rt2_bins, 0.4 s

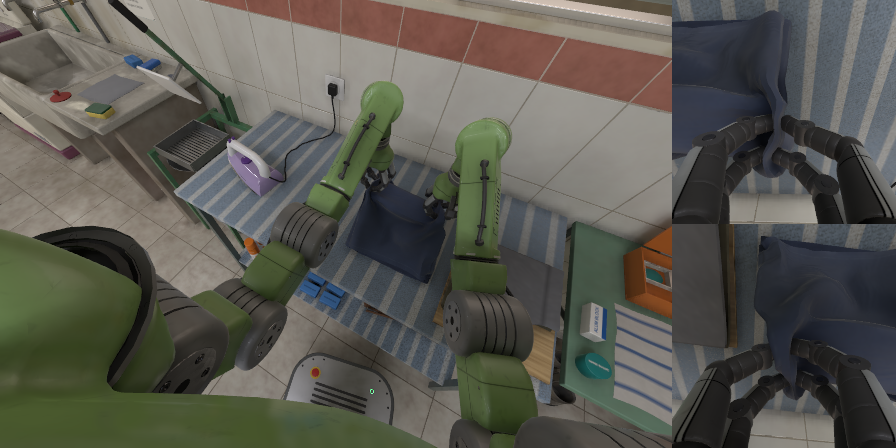R 565 -139 1004, 14 -3 -99, 8 100 -2, 0, tips 18 -5 144, 18 11 143, -18 16 145, -18 1 145. L 617 58 1004, 8 -3 -100, 26 97 -1, 1, tips 18 3 142, 18 -14 143, -18 -22 146, -18 -6 143. Base. Camera 103 19 1545, 53 15 -83, 27 -96 0

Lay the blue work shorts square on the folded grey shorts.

0 131 134 155 133 125 105 255 128 128 128 128 128 128 128 128 128 128 128 128 137 131 156 135 119 104 255 128 128 128 128 128 128 128 128 128 128 128 128 128 128 128
